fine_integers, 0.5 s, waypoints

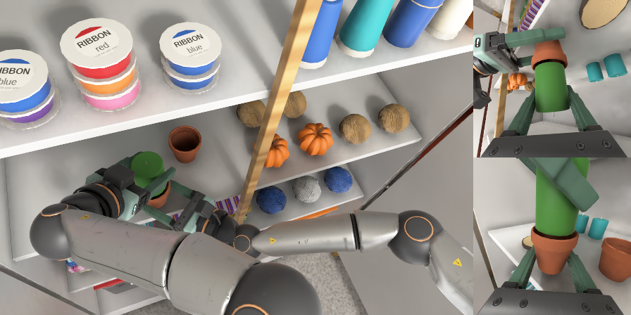R 610 211 897, 76 64 -14, 65 -76 1, 53. L 606 188 993, 56 -60 -57, 73 68 0, 54. Camera 284 214 1578, 44 -26 -86, -35 -93 11
60965,21133,89741,-19568,-7263,-17022,5267,60627,18816,99334,8795,20305,-4585,5409

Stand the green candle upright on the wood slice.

60950,21130,89677,-19566,-7277,-17015,4296,60631,18803,101734,8905,20281,-4656,4417
